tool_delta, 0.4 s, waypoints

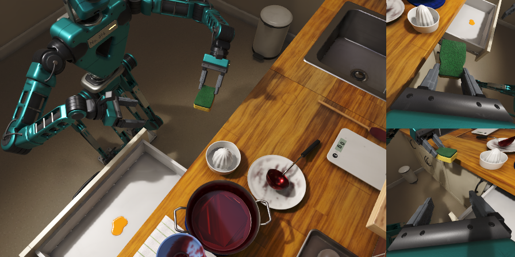R -177 901 606, 81 52 27, 33 -4 -94, 86. L 83 914 733, -24 70 -68, -94 0 34, 52. Camera 1910, 2 85 52, 100 -2 0

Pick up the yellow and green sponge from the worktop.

R544482531509483495500 L517540516475500524499
